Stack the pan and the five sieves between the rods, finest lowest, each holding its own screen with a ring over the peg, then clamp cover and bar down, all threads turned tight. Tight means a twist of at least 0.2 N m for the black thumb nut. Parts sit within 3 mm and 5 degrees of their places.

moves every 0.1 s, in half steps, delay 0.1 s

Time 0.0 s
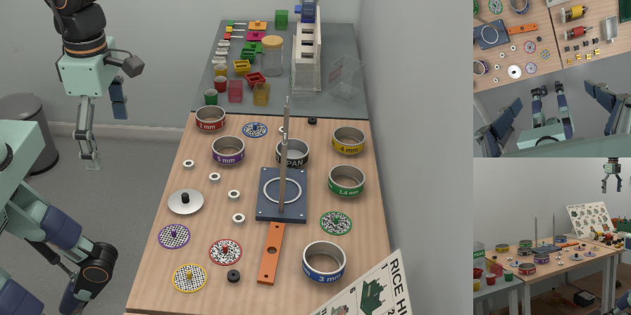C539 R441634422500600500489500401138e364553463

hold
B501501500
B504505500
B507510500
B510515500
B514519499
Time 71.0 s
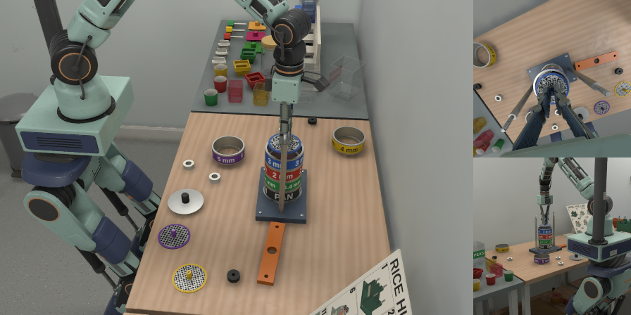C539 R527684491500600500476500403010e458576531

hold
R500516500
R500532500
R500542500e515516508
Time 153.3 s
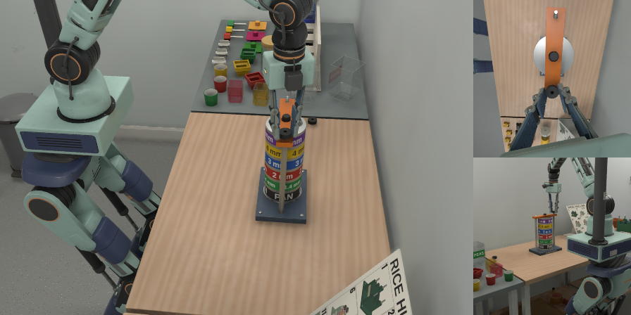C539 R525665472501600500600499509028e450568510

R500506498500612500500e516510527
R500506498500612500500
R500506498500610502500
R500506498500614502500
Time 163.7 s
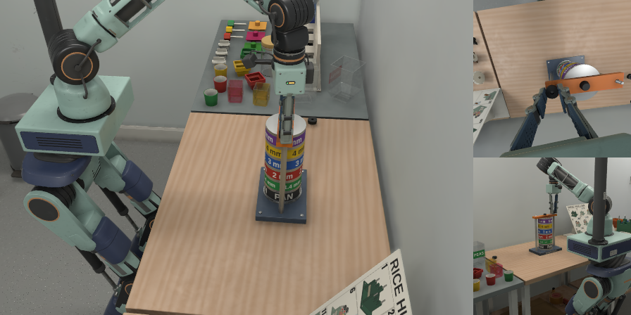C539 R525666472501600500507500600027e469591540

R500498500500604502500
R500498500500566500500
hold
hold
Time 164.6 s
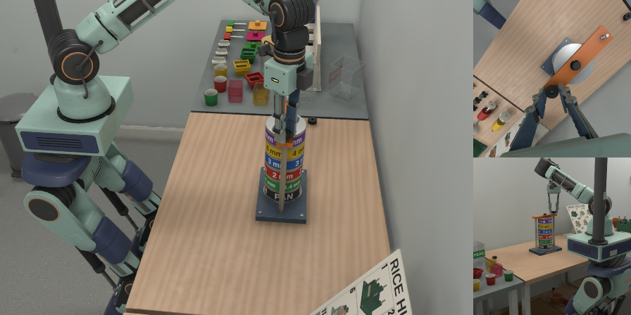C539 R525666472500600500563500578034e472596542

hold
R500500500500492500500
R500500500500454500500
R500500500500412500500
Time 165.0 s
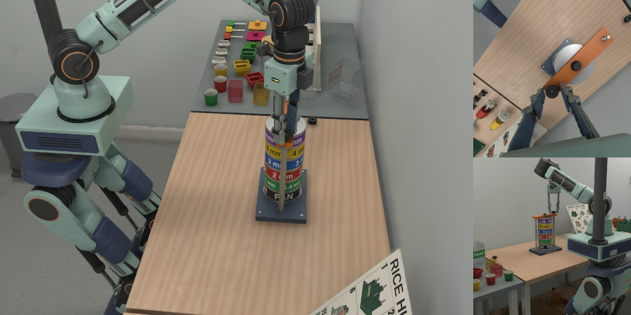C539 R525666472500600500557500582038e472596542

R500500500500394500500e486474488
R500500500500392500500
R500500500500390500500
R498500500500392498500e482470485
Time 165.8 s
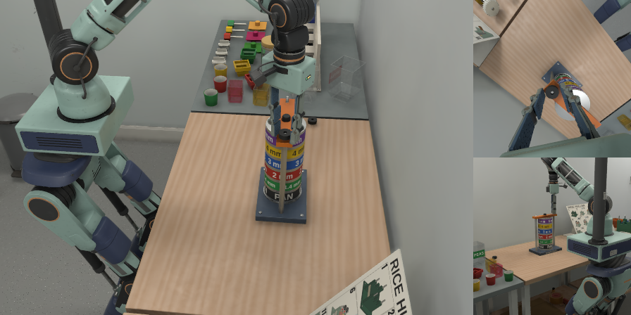C539 R525666472500600499414501552038e465584535

R500500500500392500500
R500500498500388500500e484478475
R500500500500392500500
R500500500500392500500
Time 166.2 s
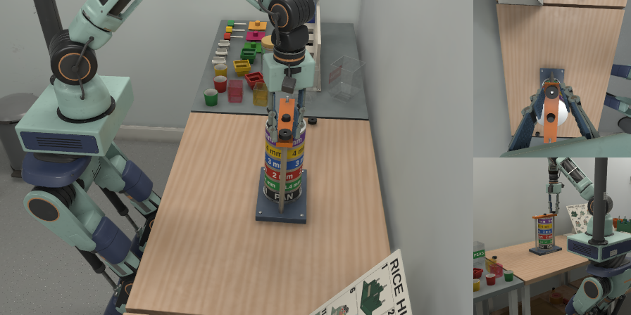C539 R525666472500600500404500471038e461579530

R500500500500390500500
R500500500500392500500e487484478
R500500500500390500500
R500500500500390500500
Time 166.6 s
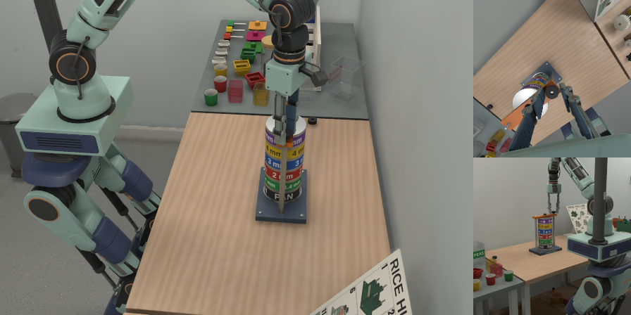C539 R525666472500600500457500410038e458574525

R500498500500390500500
R500498500500392500500e489490480
R500500500500392500500
R500500502500390500500
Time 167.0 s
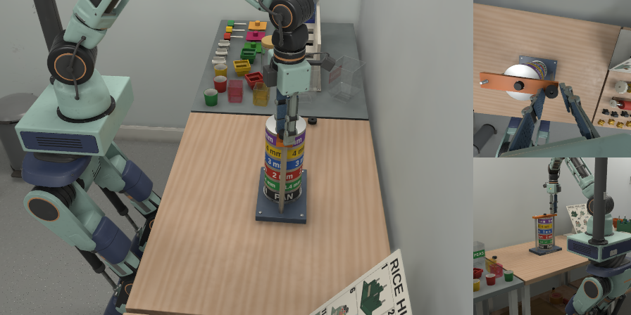C539 R525666472500600500539499408038e455571519

R500500500500392500500
R500500500500390500500
R500500500500390500500e491496480
R500500500500390500500
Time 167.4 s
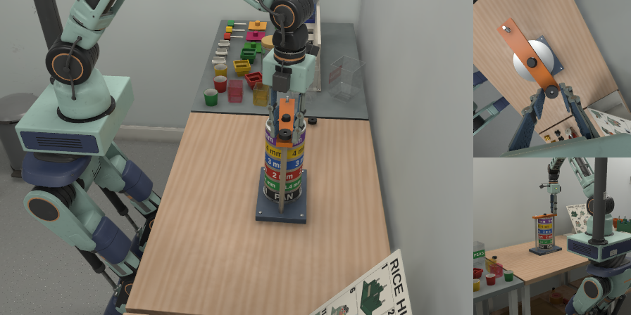C539 R525666472500600499594500467038e452569513

R500500500500390500500
R500500500500390500500
R500500500500390500500
R500500500500396500500e494498485
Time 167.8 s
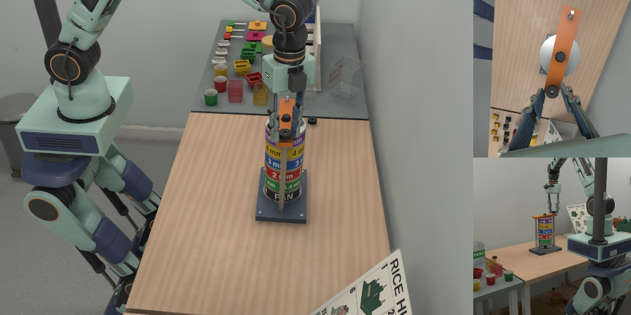C539 R525666472500600499588500547038e450568509

R500500500500436500500
R500500502500478500500
R500500500
R500500498500500500462
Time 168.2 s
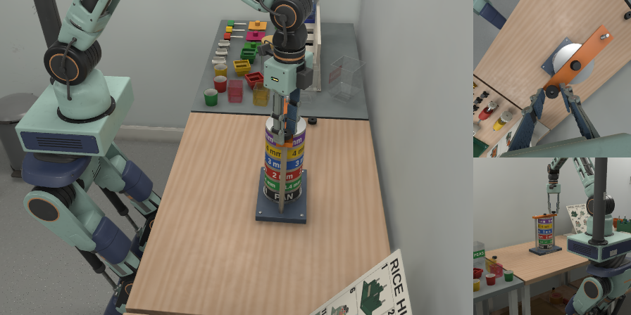C539 R525666472500600499563500577038e449568507

hold
R500500500
hold
hold
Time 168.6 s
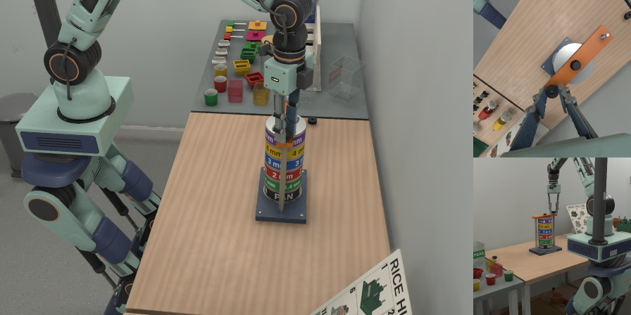C539 R525666472500600499563500578028e449568507

hold
R500500500500508500500
R500500500500548500500
R500500500500588500500
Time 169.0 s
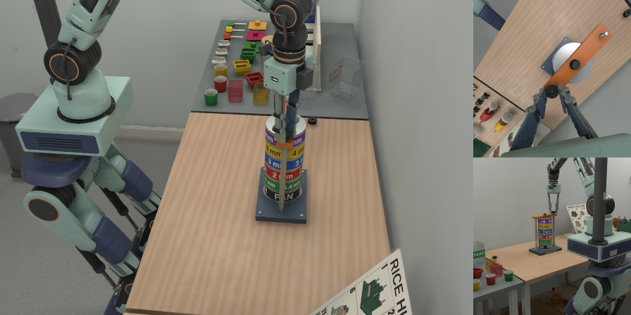C539 R525666472500600499569500572027e449568507

R500500500500604500500
R500500500500608500500
R500500500500608500500e512504524
R500500500500612500500
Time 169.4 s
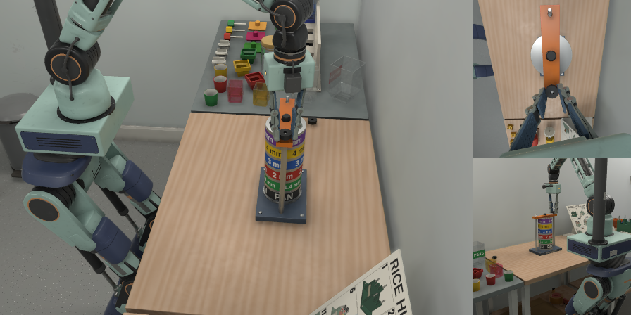C539 R525666472500600500600500502027e450569510

R500500500500612500500
R500500500500612500500
R500500500500608500500e512510526
R500500500500608500500
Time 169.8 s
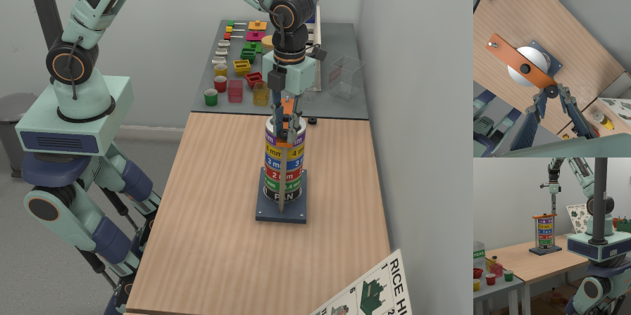C539 R525666472500600500568500427027e453570515

R502500500500610500500
R502500500500610500500
R502500500500608500500e516514529
R502500500500610500500
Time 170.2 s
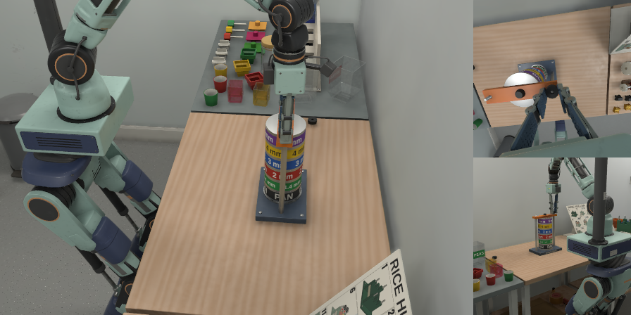C539 R525666472500600500491500400027e455572520

R502500500500610500500
R502500498500610500500
R502500498500608500500e518520527
R500498498500612500500
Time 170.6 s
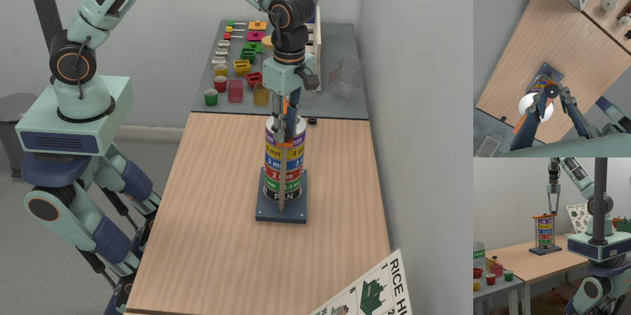C539 R525666472500600500421500439027e459575526

R500498498500610500500
R500498498500612500500e518526527
R500498498500610502500
R500498498498612502500
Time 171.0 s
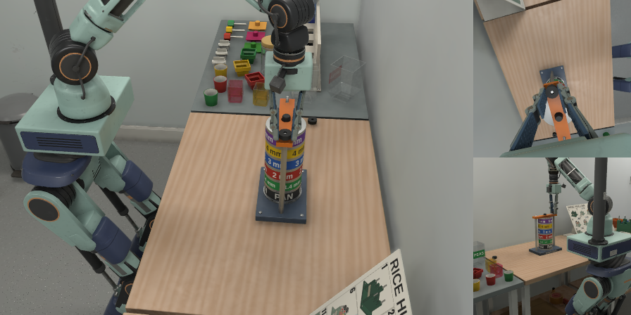C539 R525667472500600500402500519027e463580532

R500498498498610500500
R500498498500610500500e519528523
R500498498500608500500
R500498500498612502500
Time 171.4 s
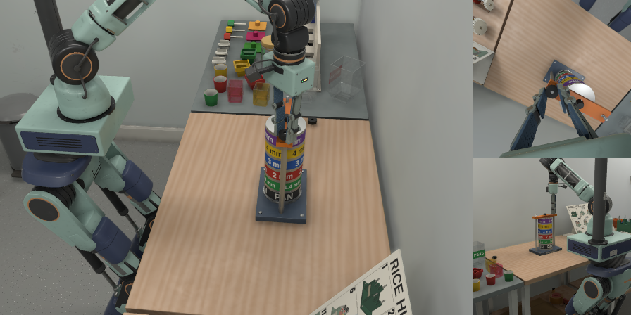C539 R525667472500600501447500585027e467586537

R500498500500610502500e517532519
R500498500500608500500
R500498500500608500500
R500498500500602500500e517530511
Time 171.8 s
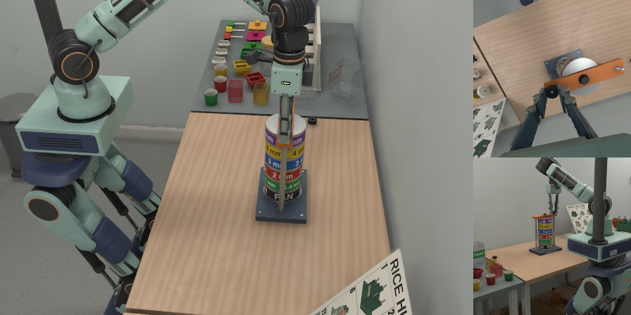C539 R525667472500600500528500596027e470593541

R500496500500566500500
hold
hold
R500496500500500500500
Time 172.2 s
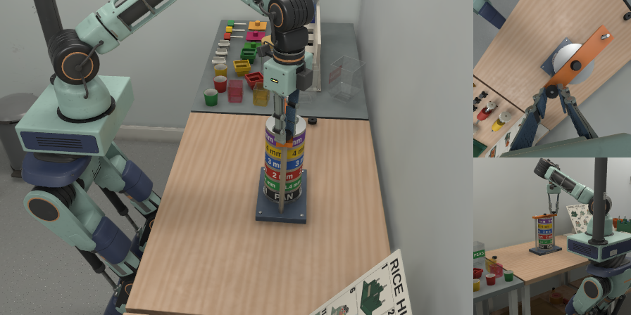C539 R525667472501600500563500578027e472597543

hold
R500496500500500500512
hold
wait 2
R500502500500492500500
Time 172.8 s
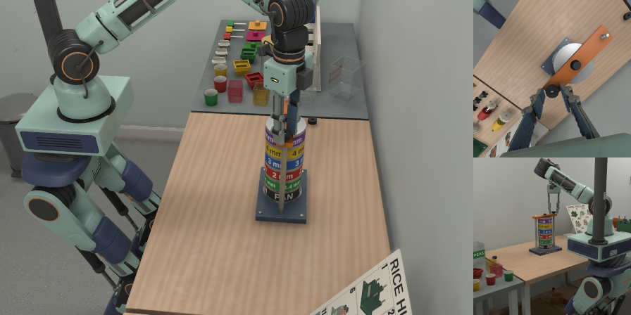C539 R525666472501600500563500578039e472597543

R500502500500454500500
R500502500500412500500
R498500500500394500500e488474486
R498500500500392500500
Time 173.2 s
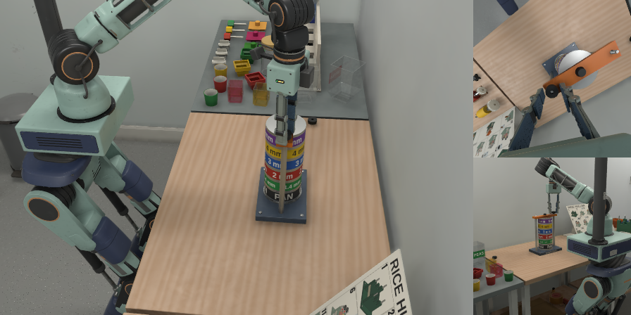C539 R525666472501600500532500595039e471593541

R500500500500390500500
R500500500500390500500
R500500500498390500500e484474485
R500500500498388500500
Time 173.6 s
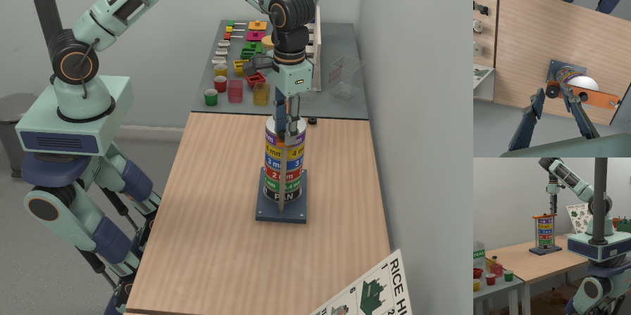C539 R525666472500600500453500588039e467587537

R500500500500392500500
R500498500500390500500e483476477
R500498500500390500500
R500500500500390500500
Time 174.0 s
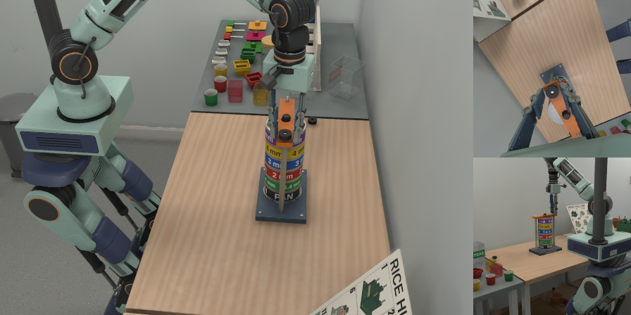C539 R525666472500600500403500523039e463581533

R498500500500392500500e484478475
R500500500500388500500
R500500502500390500500
R500500500500390500500e486484476
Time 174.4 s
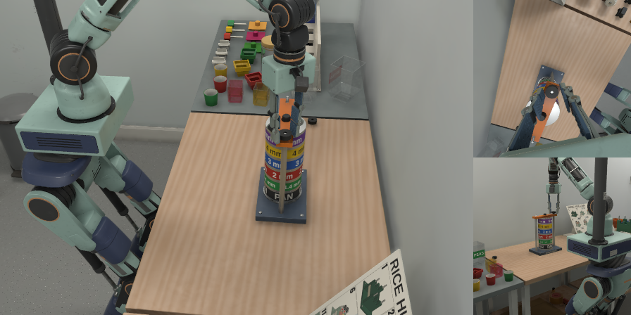C539 R525666472500600499418500443039e459576528

R500498500500390500500
R502498500500392500500
R500500500500392500500e488488476
R500500500500392500500
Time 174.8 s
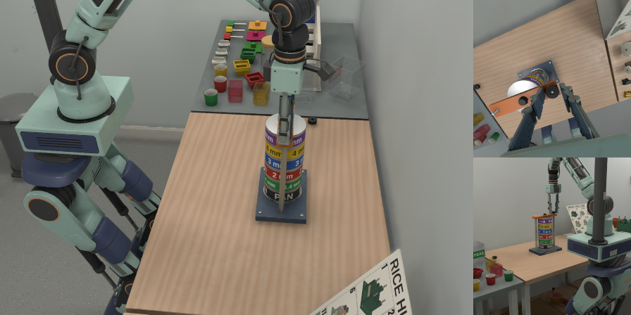C539 R525666472500600499488499401039e456573522

R500500500500392500500
R498500498500390500500
R498500500500390500500e491492480
R500500500500392500500
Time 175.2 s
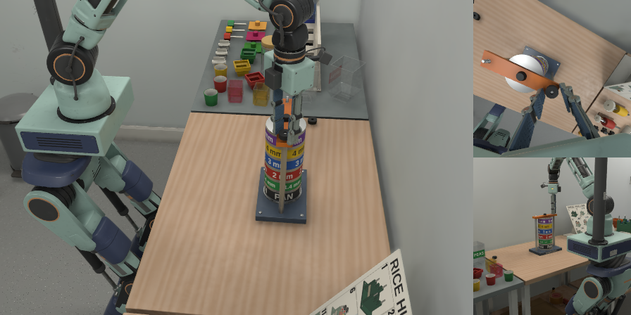C539 R525666472500600499565499424039e453570516

R502500500500390500500
R500500500500390500500
R500500500500392500500
R500500500500390500500e493496483
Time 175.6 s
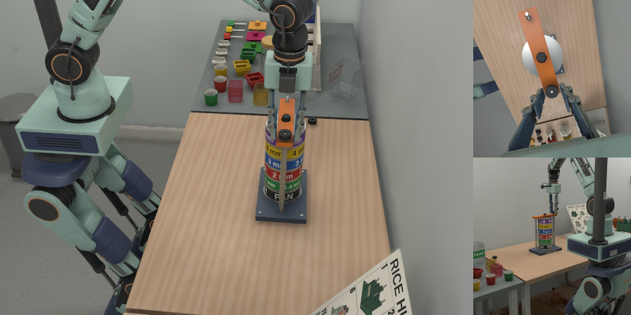C539 R525666472500600500600500497039e451569511

R500498500500390500500
R500500500500396500500
R498500498500436500500
R500500500
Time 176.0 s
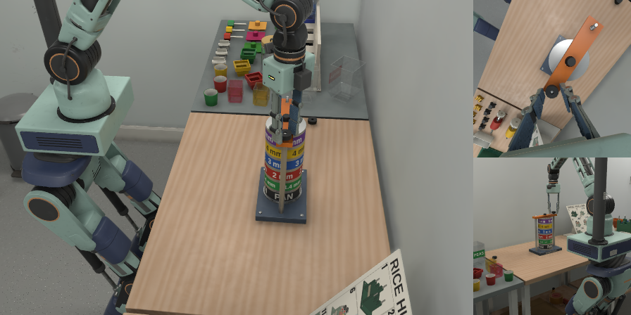C539 R525666472500600500570500571039e449568507

hold
R500500502500500500461
hold
R500500500
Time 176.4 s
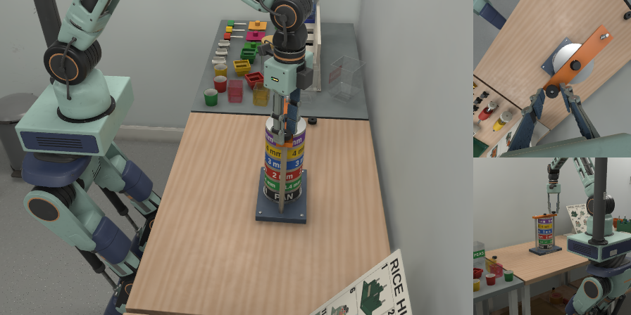C539 R525666472500600500563500577038e449568506

hold
hold
hold
R500500498500508500500
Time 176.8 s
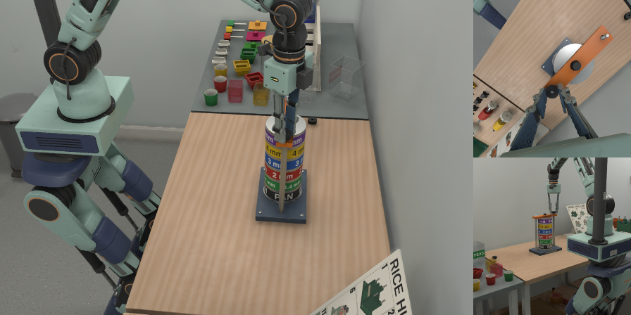C539 R525666472500600500563500578027e449568506

R500500498500546500500
R500500500500584500500
R500500500500602500500e510504524
R500500500500604500500
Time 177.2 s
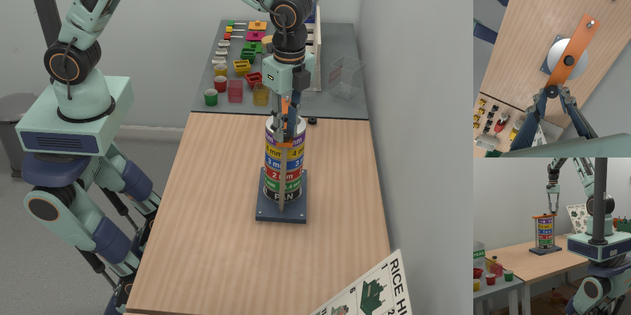C539 R525666472500600500585500552027e449568508

R500500500500606500500
R500500500500604500500
R500500500500606500500
R500500500500604500500e512508524
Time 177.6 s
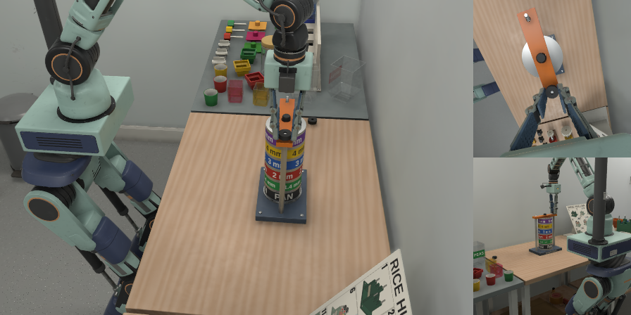C539 R525666472500600500597500475027e451569513

R500500500500604500500
R500500500500604500500
R500500500500606500500
R500500500500606500500e514512526
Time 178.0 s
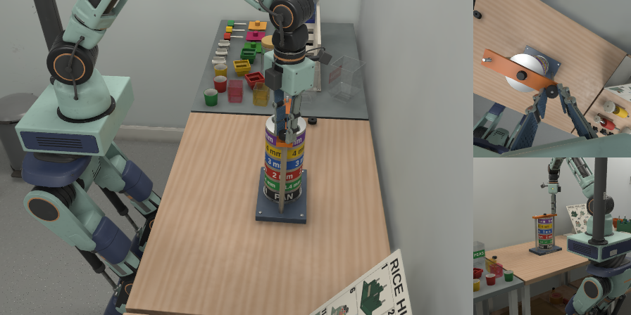C539 R525666472500600500550500413027e454571517

R500500500500604500500
R500500500500604500500
R500500500500606500500
R500500500500606500500e518518527
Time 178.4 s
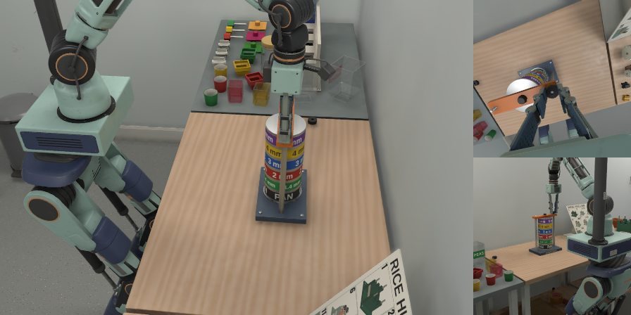C539 R525666472501600500472500404027e457573523

R500500500500604500500
R500500500500604500500
R500500500500606500500
R500500500500606500500e520524525
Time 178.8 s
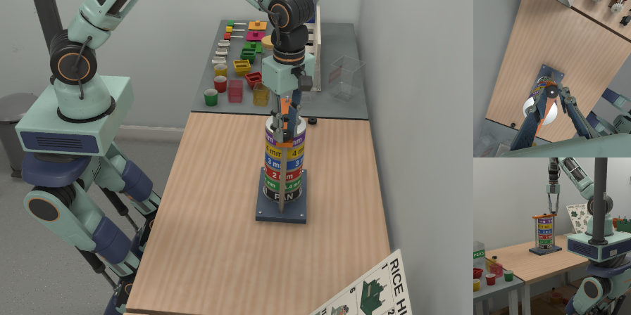C539 R525666472501600500412500453027e460577528

R500500500500604500500
R500500500500606500500
R500500500500606500500e519526521
R500500500500606500500
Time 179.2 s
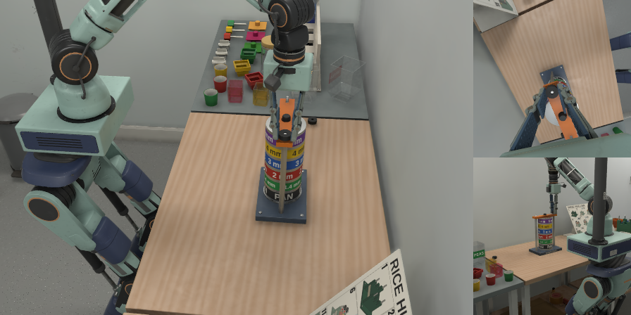C539 R525666472500600499405501530027e463581534

R500498500500604500500
R500498500500604500500e519530519
R500498500500604500500
R502498500500604500500
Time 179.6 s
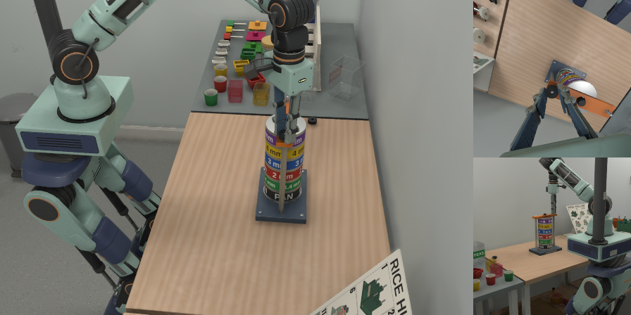C539 R525666472500600500456501590027e467588538

R502498500502604500500e518530513
R502498500502604500500
R502498498500606500500
R502498498500598500500e515528508
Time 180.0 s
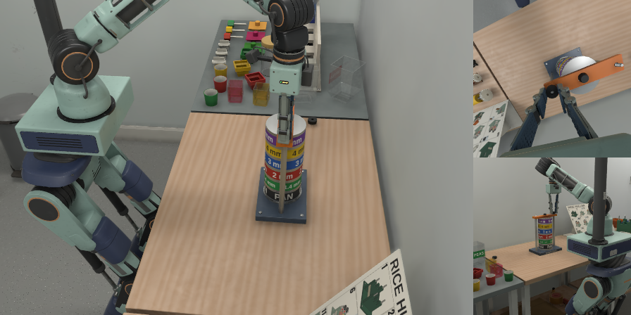C539 R525667472500600500534500594027e471594542

R502498498500562500500
hold
R502498498500502500500
hold
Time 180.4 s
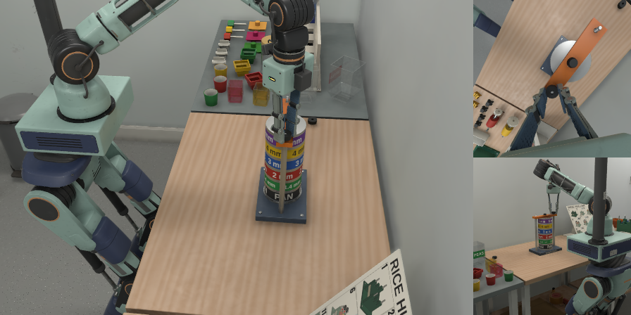C539 R525667472500600499573500569027e473598543

R500498498500500500512
hold
R500500500
hold
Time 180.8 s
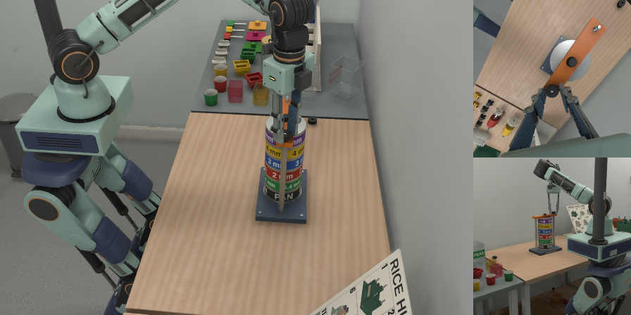C539 R525666472500600499573500568039e473598543

R500500500502492500500
R500500500500452500500
R498500500500412500500e487478492
R498500502500394500500
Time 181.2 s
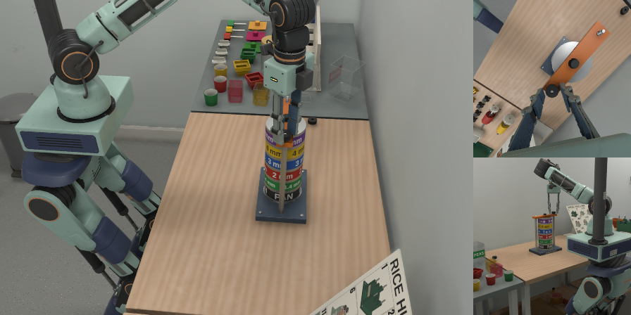C539 R525666472500600500561500579039e472596542

R500500500500390500500
R500500498500392500500e486472486
R500500500500392498500
R500500500500390498500
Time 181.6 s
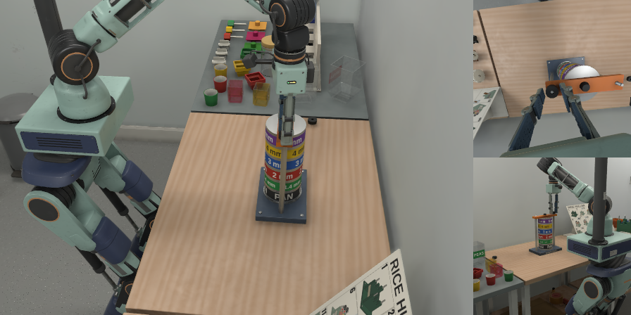C539 R525666472500600500485500599039e469590539

R500498500500392500500e484474483
R500500500500390500500
R500500500500390500500
R500498500500390500500e483478479
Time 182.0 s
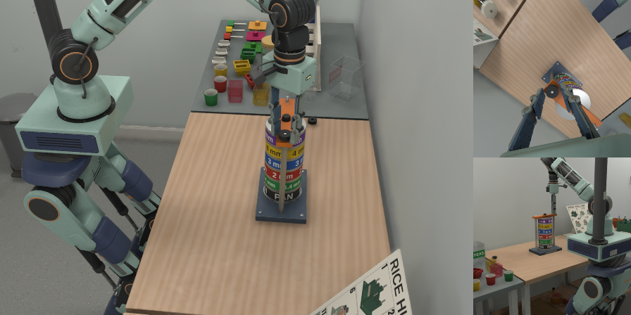C539 R525666472500600500416500555039e465584535

R500498500500388500500
R500500500500392498500
R500500500500392498500
R500500500500392500500e485482479
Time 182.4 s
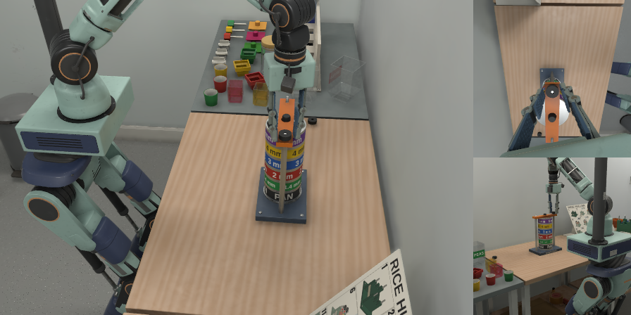C539 R525666472500600500403500474039e461578530

R500500500500392500500
R500500500500390500500
R500500500500390500500
R500500500500390500500e487488480
